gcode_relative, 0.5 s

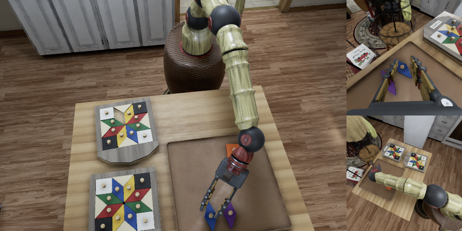R 911 110 72, 62 -34 -71, -47 -88 1, 40. Base. Camera 1160 16 1025, -54 -7 -84, -11 99 -1

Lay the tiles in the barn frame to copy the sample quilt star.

G91 G1 X4.3 Y3.8 Z-3.8
